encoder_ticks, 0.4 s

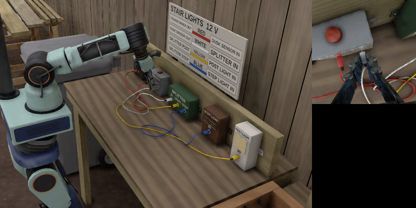R joints 19 72 66 95 -94 60 79, 616 205 905, 34 1 -94, -2 -100 -1, 13. Torso joints 426. Base. Camera -215 -1240 1778, 44 74 -51, 87 -49 3
2265,2865,2802,3124,984,2727,2948,13,426,0,0,2048

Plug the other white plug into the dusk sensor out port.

2258,2871,2798,3090,989,2723,2923,0,426,0,0,2048
